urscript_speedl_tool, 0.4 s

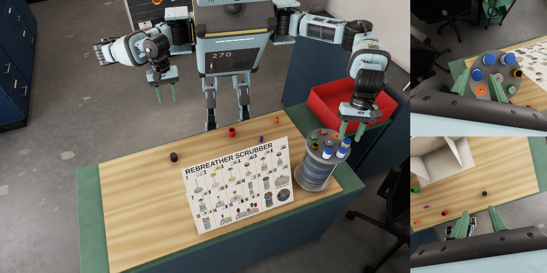R -180 717 768, 6 97 -25, -98 0 -22, 44. L 475 766 593, -6 94 -33, -98 0 18, 43. Base. Camera 1084, -4 78 62, 100 5 0

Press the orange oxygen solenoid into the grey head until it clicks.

speedl(in_tool([0.000, 0.000, 0.000, 0.00, 0.00, 0.00]), a=5) # right
rq_move(154) # right
speedl(in_tool([-0.127, 0.100, -0.087, 0.00, -0.13, 0.00]), a=5) # left
rq_move(154) # left
set_base([0.000, 0.000, 0.000])
